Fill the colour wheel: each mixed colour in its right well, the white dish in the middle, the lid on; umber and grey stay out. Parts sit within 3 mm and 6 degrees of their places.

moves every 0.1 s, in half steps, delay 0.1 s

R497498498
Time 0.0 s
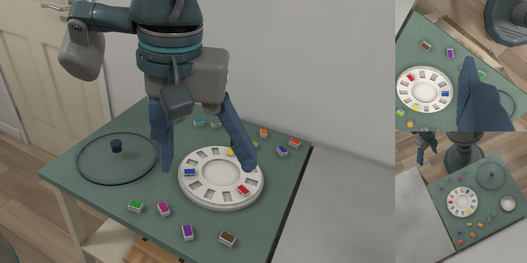C537 R495568322499600500401499514090e420447311

B496502500
B487505500
B479508500
B481507500
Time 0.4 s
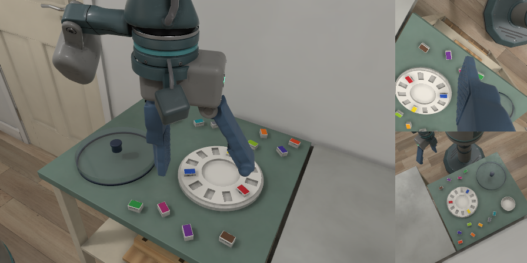C537 R493568317499600500401499514090e417447307

hold
R503500507
hold
hold
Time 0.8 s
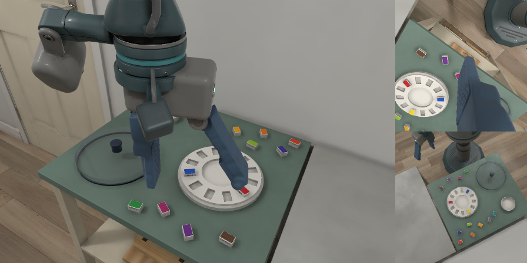C537 R492568315499600500401499514090e416447305

hold
hold
hold
R509516508502506494460
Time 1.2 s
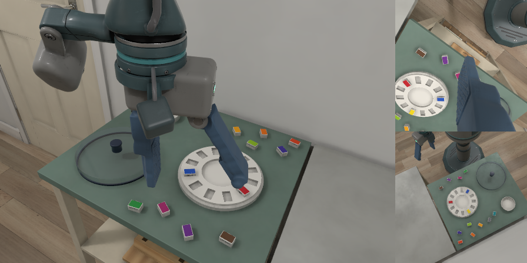C537 R492568315499600500401499514090e416447305

R518536520504514491460
R529558532506520485460
R536570539509526480500
R534574543511528476472
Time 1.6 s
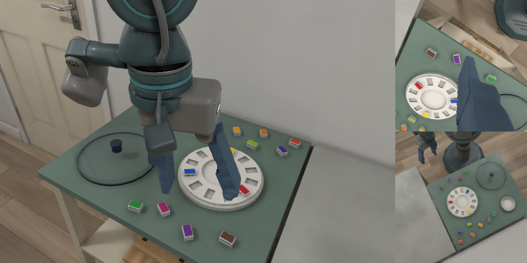C537 R498580322509600503404508528050e424450307

R529570542513530477500
R526566540513530477500
R525564539515530479500
R520560538517528478500
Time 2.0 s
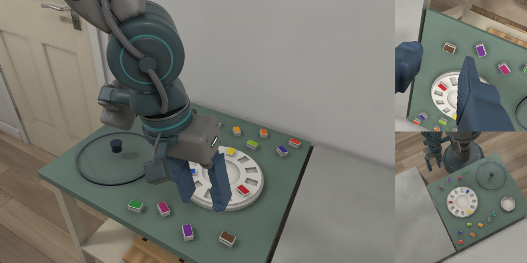C537 R504595330525596507415519549043e433455312

R515556535517528478500
R509546526514526480500
R506538523514522483500
R504534527516522484500
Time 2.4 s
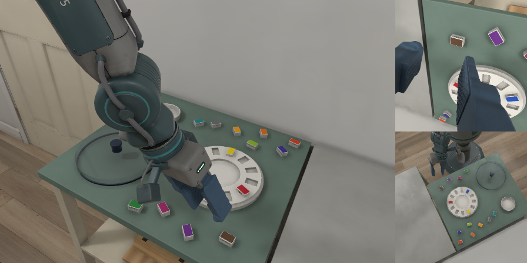C537 R507606336540591510429523567043e442462317

R502536528520522482500
R500540524520524482500
R498538521521526480500
R494534520522526481500
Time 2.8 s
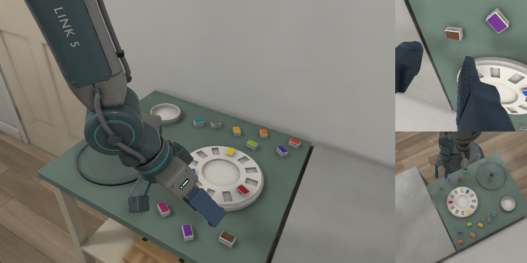C537 R508615342553583514446521581043e449469324

R489530517524524480500
R487528513524522480500
R483526510525520481500
R480524511525520481500
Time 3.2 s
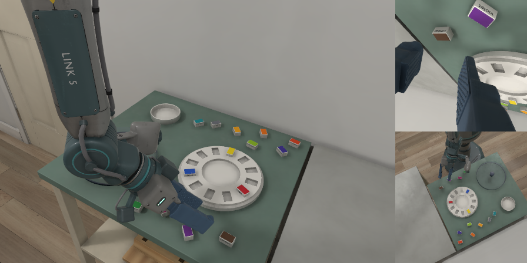C537 R505622345567572517463512592043e456480332

R480522508525518481500
R479522505521514483500
R484524501515508489500
R487522501510504492500
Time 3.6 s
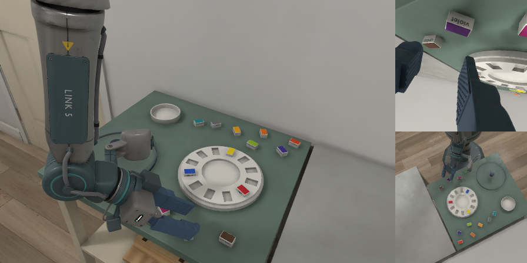C537 R502627347576562519474501597043e463493339

hold
hold
hold
hold
hold
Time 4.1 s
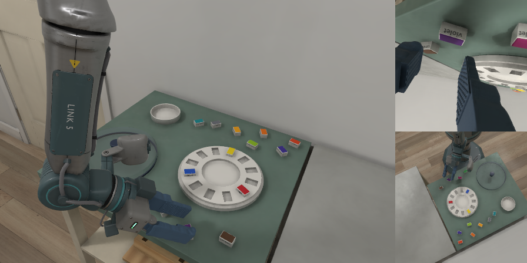C537 R501628347577560520475500597043e464496340

hold
hold
R497496498
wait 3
R507518497500502500500
R516536499
R514532497
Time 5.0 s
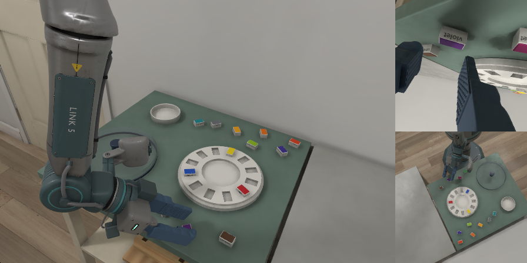C537 R503633347577560520476500597043e466500340

R507514497500500500480
R499502497
R498500496
hold
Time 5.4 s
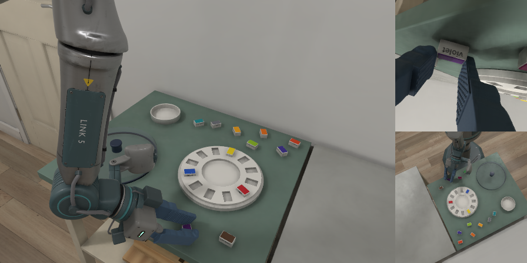C537 R504635346577560520476500597029e467502340

R499498497
R499498497500500500493
R499498497500500500504
R498498499
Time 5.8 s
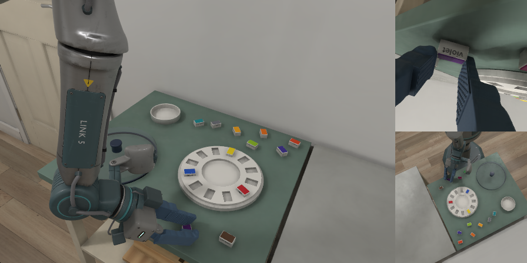C537 R504635346577560520475500597029e468502340

hold
hold
R498486499
R498474499500502500500
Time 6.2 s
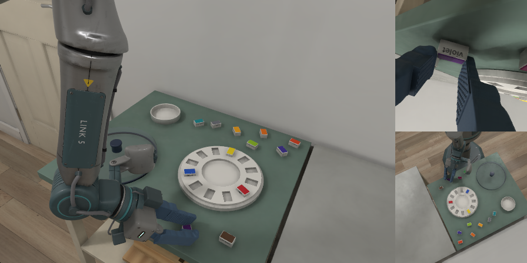C537 R504634346577560520476500597029e467501340

R504464508500512500500
R512462518501522498500
R521466534499530497500
R525470541499534497500
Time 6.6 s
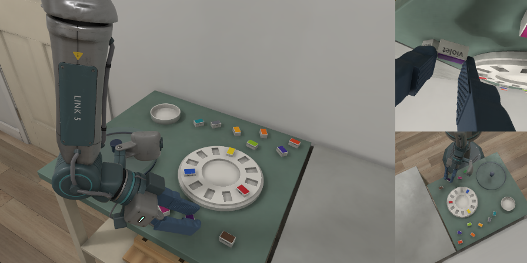C537 R507627350580560509489500599029e459494347

R529474546501536498500
R531478547500536500500
R529480549500534500500
R528484548501532498500
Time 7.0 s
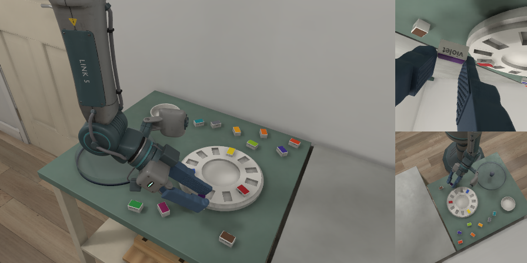C537 R514623360579559487515500599029e449491357

R525492541501530498500
R519500532501528498500
R513506521501522498500
R505510511500516500500
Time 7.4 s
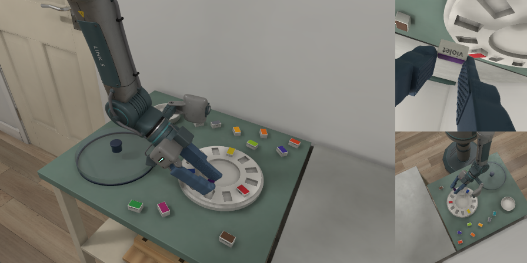C537 R518624368576559472535499594029e447495364

R501506503
hold
hold
hold
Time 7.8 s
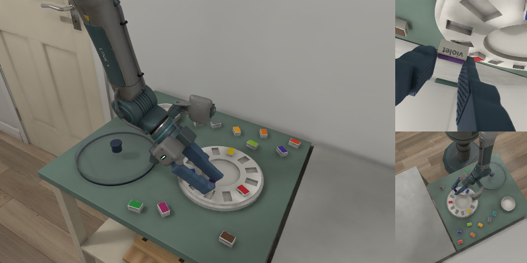C537 R519625368575559469538500592029e447497365

hold
R498512499
R497526501
R497524501
R497514501
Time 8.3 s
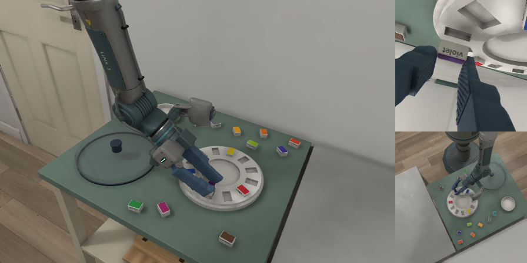C537 R518629369575559469538500592029e448501366

R498510499502500501500
R498510499
hold
R497500498
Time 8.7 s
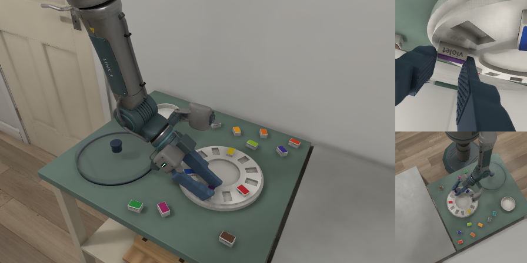C537 R519631369574560469538500592029e449502367

hold
hold
R498496499500500500510
R498496499500500500507
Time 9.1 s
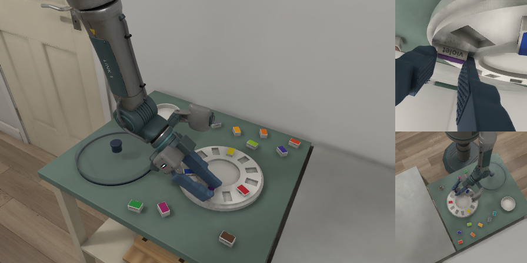C537 R518631369574560469538500592029e449502367

hold
hold
R498494499
R498478499
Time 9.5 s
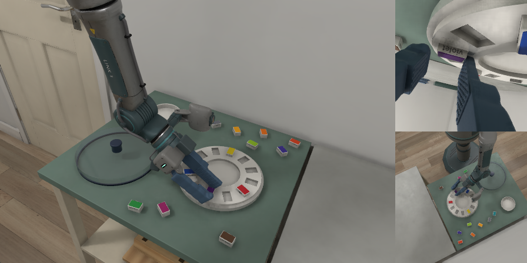C537 R519631369574560469538500592036e449502367

R498462499500498500500
R489458498500488500500
R482466495500478500507
R470478491500470500500
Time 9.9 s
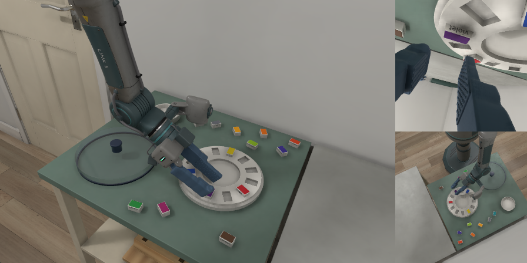C537 R517624369577560476530500595036e446495364

R459486489500466500500
R451492486500466500500
R450496485501466498500
R447500486500466500500
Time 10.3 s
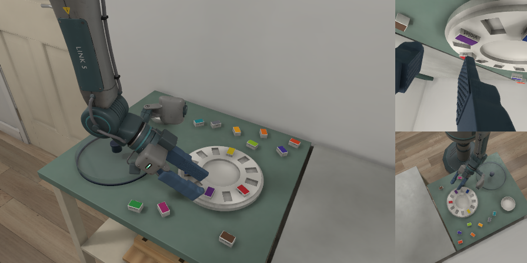C537 R507622366580559496505500600043e446490360

R444502486498466499500
R445504484498466499500
R447506486500466500500
R449508487500466500500
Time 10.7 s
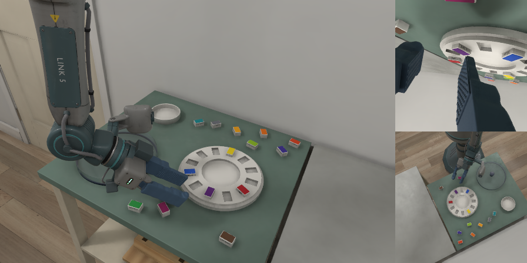C537 R496623364579559516480500598043e449490357

R451510486500466500500
R457512488500468500500
R465514491500472500500
R477518494500478500500
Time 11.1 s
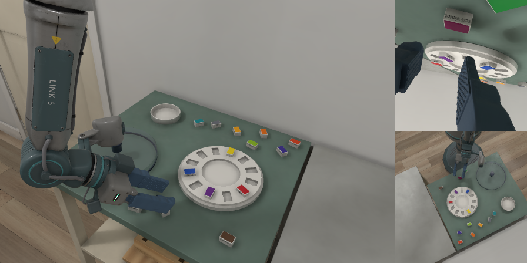C537 R487626361573560534458501591043e457495352

R486516495500484500500
hold
R497500498
hold
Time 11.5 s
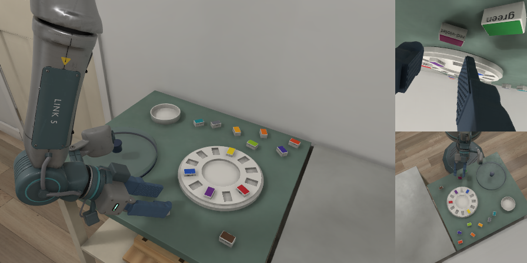C537 R485629361570560539452501587043e461499349

hold
R509518501
R518534502
R516530501
R506514499502500501481
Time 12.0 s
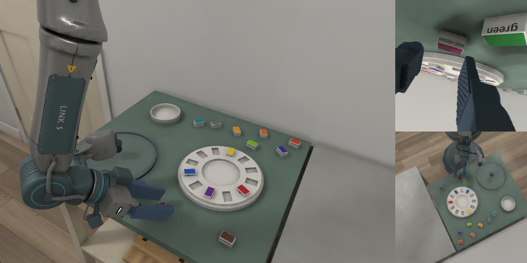C537 R488634362570560539452500588043e463504349

R499504497
R499500497
R499498497
hold
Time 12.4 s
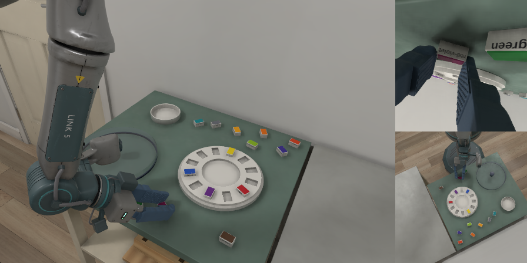C537 R488635361570560539452500588029e464505349

R499498497501500498493
R498498499501500498504
R498498499
hold
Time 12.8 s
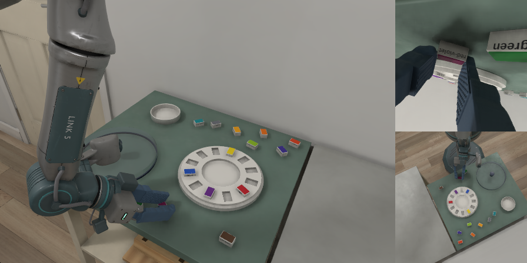C537 R489635361570559539452500588029e464505349

hold
R498486499
R503474499500502500500
R522460503500508500500
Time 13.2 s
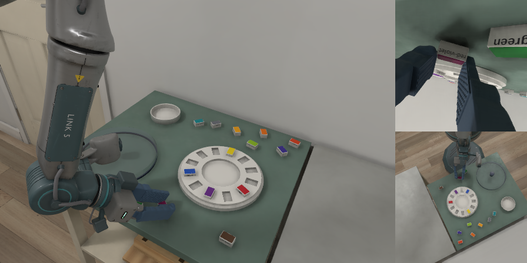C537 R489633361570559539452500588029e463503348

R548452508500516500500
R572458515500522500500
R587470518500524500500
R596478519501524498500
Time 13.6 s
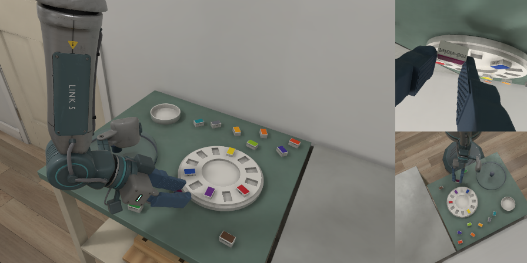C537 R503625364575559529465499594029e457492348

R596482519501524498500
R588488517501522498500
R576496516500520500500
R554510510500516500500
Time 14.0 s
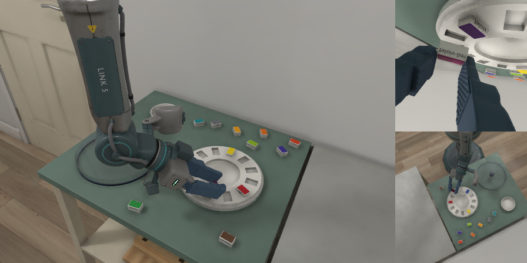C537 R523624368579559516481499598029e457492348

R533518505501514498500
R513512502
R503502499
hold
